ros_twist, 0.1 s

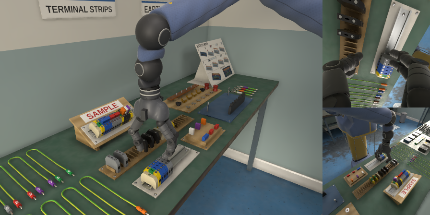R 610 -116 61, -5 0 -100, -95 -29 5, 73, tips 0 -48 177, 15 46 178, -15 49 174. Camera 203 309 473, 60 -68 -41, -75 -66 1

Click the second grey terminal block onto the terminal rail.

twist: {linear: {x: 0.000, y: 0.000, z: 0.000}, angular: {x: 0.00, y: 0.00, z: 0.00}}
gripper: {position: 0.071}
thumb: {thumb_x: 0.000, thumb_y: 0.000, thumb_z: 0.000}
index: {index_x: 0.000, index_y: 0.000, index_z: 0.000}
middle: {middle_x: 0.000, middle_y: 0.000, middle_z: 0.000}
